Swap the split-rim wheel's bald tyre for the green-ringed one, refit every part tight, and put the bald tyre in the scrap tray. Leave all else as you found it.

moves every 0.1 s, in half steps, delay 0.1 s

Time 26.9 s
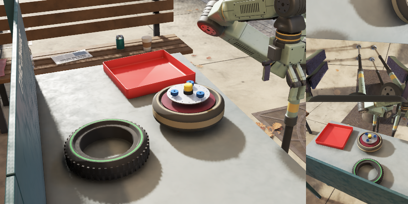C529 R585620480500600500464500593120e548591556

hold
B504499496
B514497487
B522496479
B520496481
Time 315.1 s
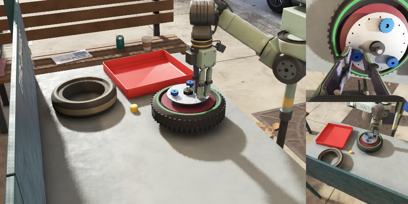C529 R532632506500600500462500593023e550593592

R500498500500622500500e510488502
R500498500500622500500e498504500
R500498500500622500500e498502500
R500498500502620500500e500498500
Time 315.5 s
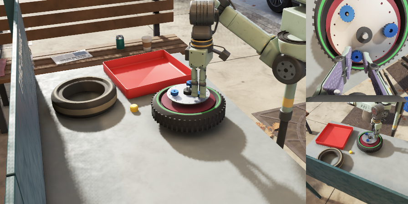C529 R532632506501600500550500587023e553589593

R500498500502620500490e502496500
R500498500500622500500e500498498
R498498500500624500500e498502500
R498498500502624500500e494506499
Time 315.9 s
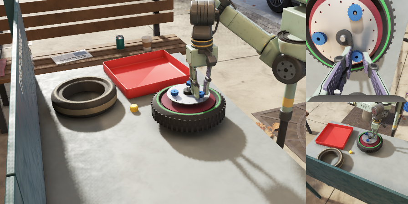C529 R532632506500600500599500517023e553589593

R498498500502624500500e500498498
R498498500500622500500e502496499
R498498500500622500500e498502500
R500498502500622500500e498502500
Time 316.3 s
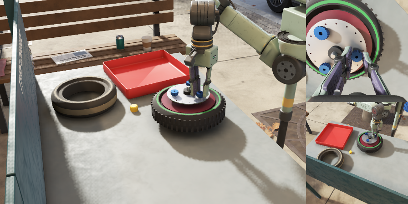C529 R532632506500600500574500433023e553589592

R500498502500622500500e498502500
R500498502500622500500e502496499
R500498502500620500500e502496499
R500498502500624500500e498502500
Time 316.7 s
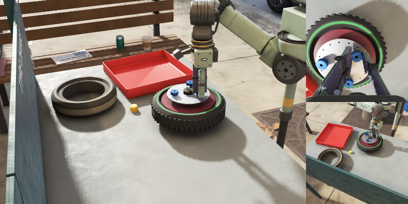C529 R532632506500600500495500400023e552589593

R500498502500624500500e500500500
R500498502500622500500e508488500
R500498500500624498500e509486498
R500498500500616498500e513480499
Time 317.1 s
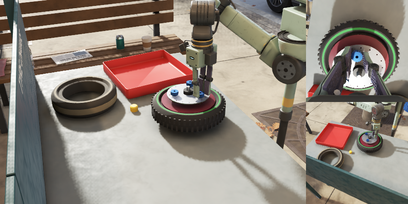C529 R532632506500600500418500442023e553589593

R500498502500572500500
R500498500500528500500
hold
hold
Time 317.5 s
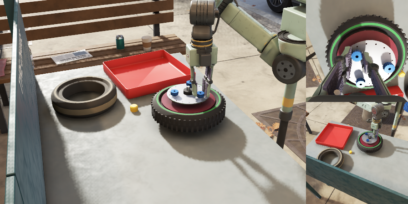C529 R532632506500600500402500481023e555586593

R500498500500502500510
hold
hold
R500500500
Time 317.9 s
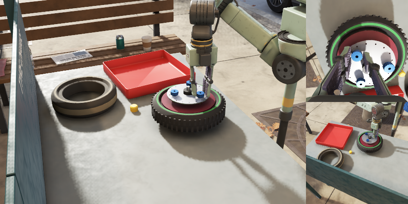C529 R532632506500600500402500482029e555586593

R500498500
R500486500
R496470501
R479464509
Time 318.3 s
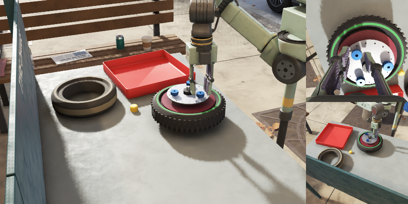C529 R532630506500600500402500482033e555585592

R459466519
R429480532500498500500e492514500
R405492543500498500509e484524500
R391500550502498500500e482524498
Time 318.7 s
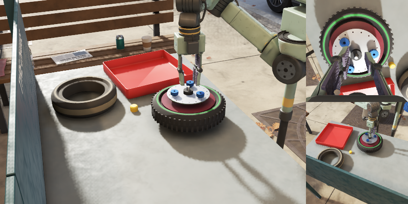C529 R521624511500600500402500481033e555585592

R389502552e481520493
R390510550500498502500
R387524551500498502500
R391552550501498502500
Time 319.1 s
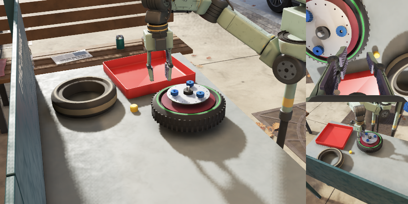C529 R497625522501600499402501480042e551590591

R399578546501498502500
R419594536
R447592524
R475568511
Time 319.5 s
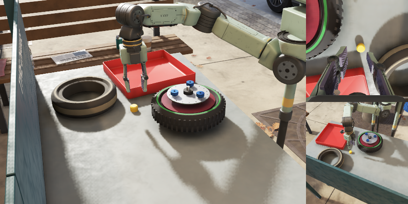C529 R478641531502600500402501479042e545599589

R491546502
R498522500
hold
hold
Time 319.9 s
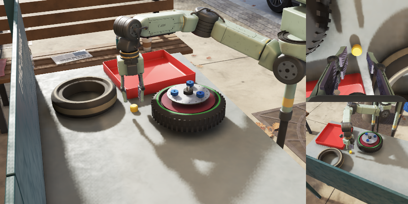C529 R476650532500600500402500479042e543604590

hold
R500510500500498500500
R502524500
R500536500
R500538500
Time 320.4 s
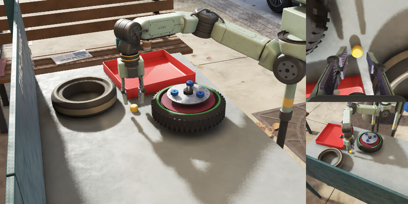C529 R476653532500600500402500478042e543605590

R500532500
R500520500
R500508500
R500502500
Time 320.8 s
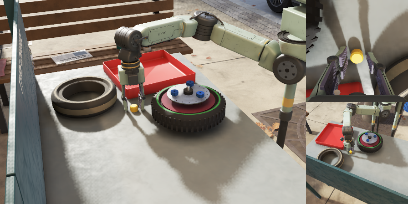C529 R476659532500600500402500478042e543608591

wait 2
R500500500500500500460
R500500500500500500460
R500500500500500500460
R500500500500500500463
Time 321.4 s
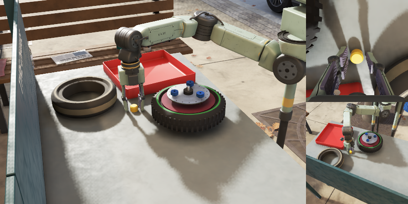C529 R476659532500600500402500478040e543608592

hold
hold
hold
hold
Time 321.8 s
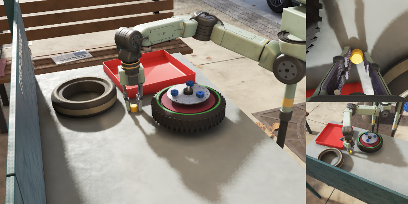C529 R476659532500600500402500478026e543608592

hold
hold
R500492500
R500478500
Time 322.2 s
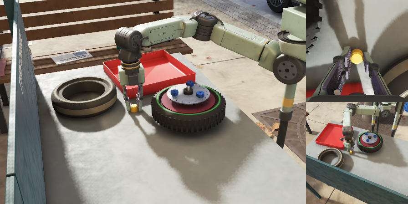C529 R476659532500600500402500478026e543608592

R502452499
R509426496
R527406490500498500500e512460495
R554398480500496500500e518454500
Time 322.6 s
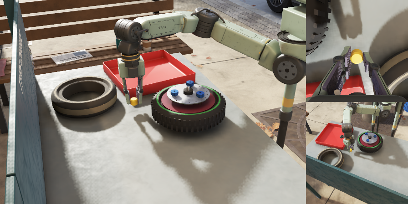C529 R477652532500600500402500478026e544603590

R579402471500492500500e527450506
R599410462500490498500e531450507
R611432458500490498500e530460511
R615462455500490498500e527472515
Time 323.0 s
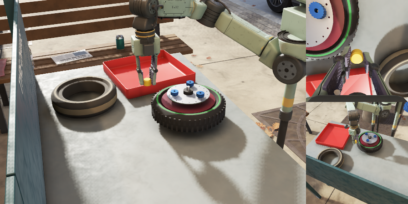C529 R492629526499600500404499473026e549593592

R611488458500490498500e523484516
R599500464500492498500
R579504471499494496500
R554506480499496496500
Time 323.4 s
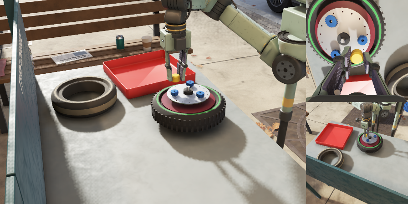C529 R515624517499600501406499467026e555588594

R529508488499496498500
R512506495
R502502499
hold
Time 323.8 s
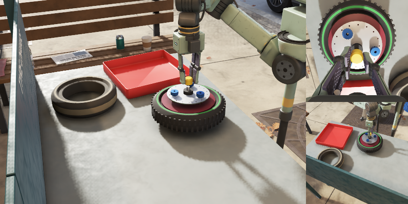C529 R523625514500600500407500464026e556588595

hold
R500504502
R498510501
R498518500
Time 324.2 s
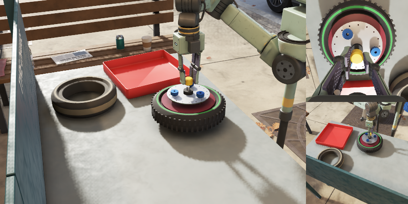C529 R523625514500600500407500464026e556588595

R500526500
R502532500
R500534500
R500526500
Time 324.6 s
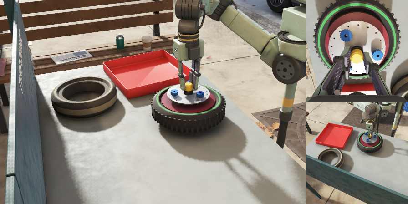C529 R523630514500600500407500464026e555590596

R500530500
R500532500
hold
hold
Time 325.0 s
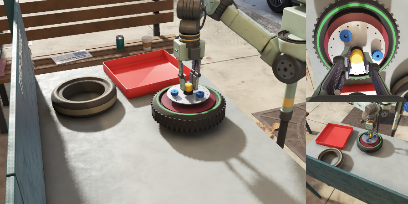C529 R523631514499600499407498465026e555590597

hold
R500516502
R500504502
R500498502
R500496502
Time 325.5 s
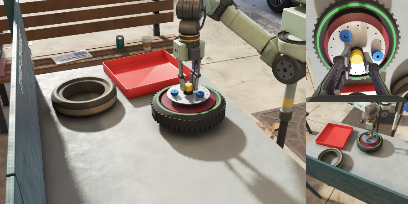C529 R523631514499600499407499464025e556590597

hold
hold
R500496502502500499516
hold
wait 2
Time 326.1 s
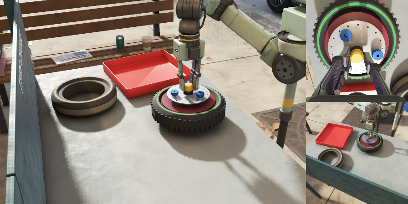C529 R523630515499600500407499464032e556590597

R500500498500500498500
hold
R500492500e496504499
R500478500
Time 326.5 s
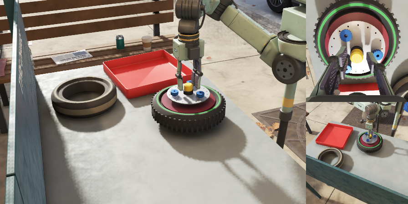C529 R523630514500600500407500464042e555589596

R493466503500494500500
R482462506500484500500
R462472514500462500500
R435488524500434500500
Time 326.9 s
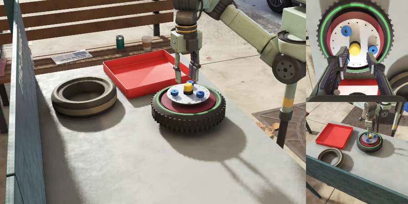C529 R520623515500600500410500456042e555589595

R413498531500414500520
R399502536500400500500
R397502537500394502500
R399502536500396502500
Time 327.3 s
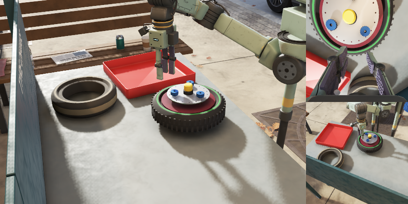C529 R501622522501600500455500411042e548597591

R399502536501398502500
R401502534501402502500e478502462
R401504536501400502500e479496458
R401518534499402504500
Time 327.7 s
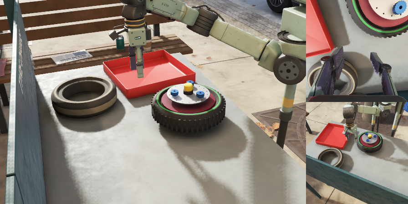C529 R480622530502600500529499404062e541601584

R404536533499404504500
R408560532501408504500e480508462
R417574530501416502500e482514463
R437564524501436502500
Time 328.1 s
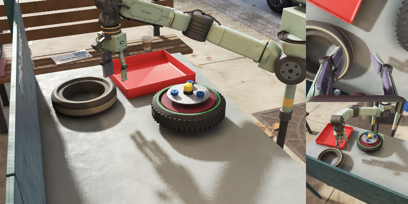C529 R460632537501600500584499445062e536603574

R460542513499462504500
R480518508501482504500
R493504503
R498500500
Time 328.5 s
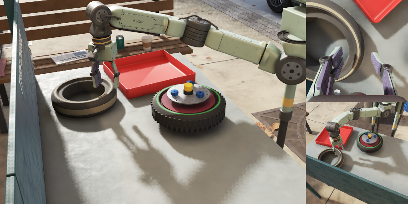C529 R453639539501600500595500467062e533606569

hold
R500502500
R500516500
R502532500
R500548500498500500500
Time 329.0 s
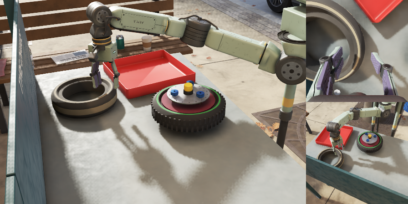C529 R453641539500600501595500467062e533607570

R500552500
R500542500
R500526500
R500512500
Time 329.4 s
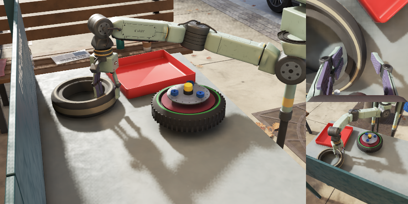C529 R453651539500600500595500467062e533612574

hold
hold
R500498500500500500460
R500500500500500500460
R500500500500500500460
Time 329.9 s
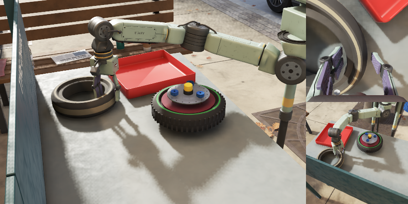C529 R453652539500600500595500467062e533613575

R500500500500500500460
R500500500500500500460
R502500500500500500490
R502500500500500500490
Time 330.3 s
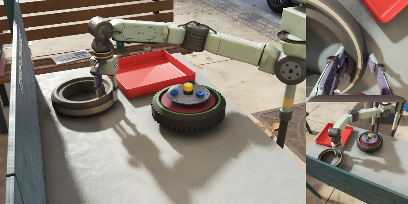C529 R453652539500600500594500467044e533613575

R502500500500498500490
R502496500
R500484500501498502500
R500464500503500505500
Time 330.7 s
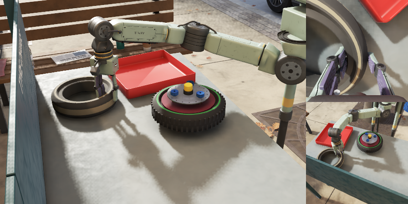C529 R453652539500600500595500467044e534613575

R500428498
R501400502502500509500
R515410514
R533442533
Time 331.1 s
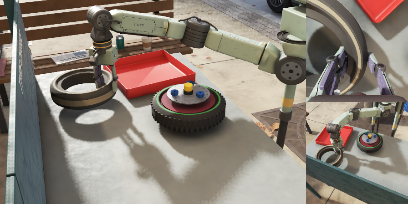C529 R453643539501600500594499467044e534606571

R553472554503500507500
R570488568e557486608
R581496575e566490610
R583496575e571496601
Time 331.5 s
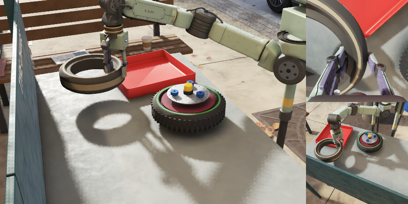C529 R464633549498600501595502468044e542603586

R582496577e581486593
R582496577e588472580
R583494575e590478573
R583494575
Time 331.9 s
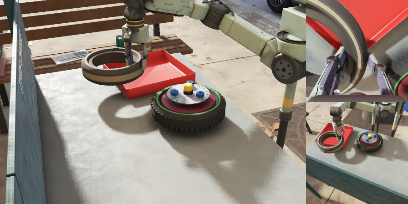C529 R481633566498600501595502468044e558600606

R582494577
R581496575
R580496572
R573496567e591484534
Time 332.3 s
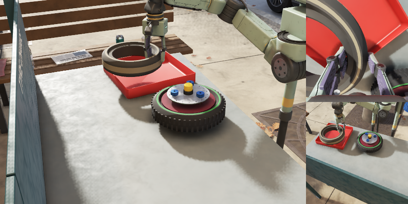C529 R499633581498600501595502468044e577601619

R554498550e575476520
R536502531e549488512
R515502514e523500507
R505498505e510498502
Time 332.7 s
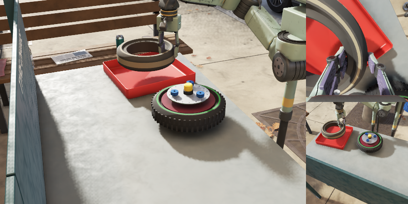C529 R510633591498600500595502468044e592599625

hold
hold
R498508500501500504500
R496524499501500502500
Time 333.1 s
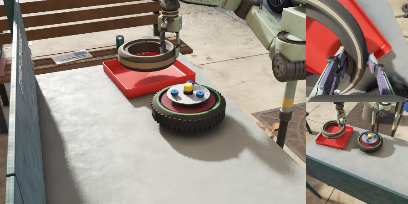C529 R511634593499600501595501468044e592599625

R499542498
R499552498
R500552500501500504500
R500542500
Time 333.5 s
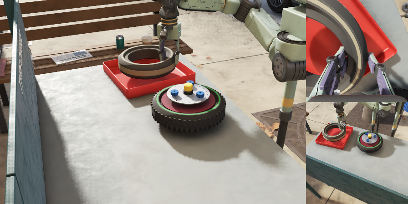C529 R511642592500600501595500468044e592603626

R500528500501500504500
R502514500501500502500
hold
hold
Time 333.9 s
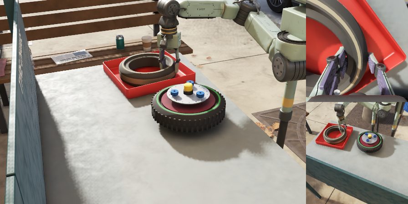C529 R511651592501600500595499468044e592607627

R500496500
hold
R500500500499500498512
hold
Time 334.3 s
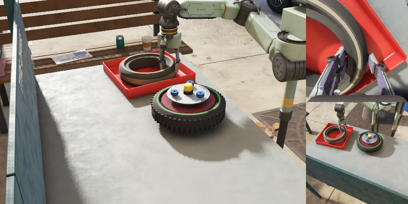C529 R511651592500600500595500468044e592607627

R500502500500500498500
hold
R500498500
R500488500
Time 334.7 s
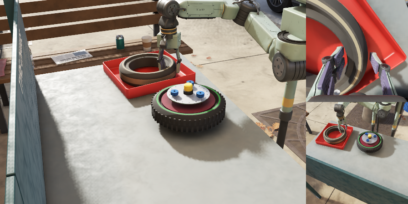C529 R511651592501600500595499468056e592607627

R500470500501500502500
R502444500
R505422497
R519408490
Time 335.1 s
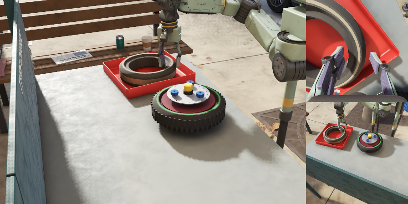C529 R511642592500600500595500468056e592604626

R539404483500500500540
R557406475500500500540
R567410471500500500540e528470494
R555432474500500500540e512494501
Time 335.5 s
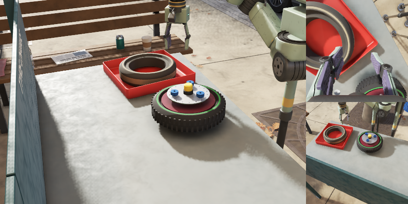C529 R520622588500600500595501468064e596594624

R534462485499500498540
R516484493499500498540
R505494497500500498534
hold
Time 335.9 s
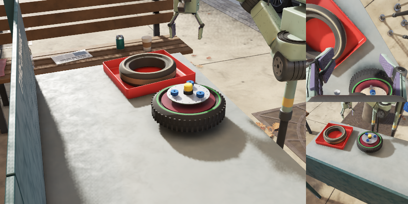C529 R527614585500600500595500468098e598593624

hold
R500502502
hold
hold
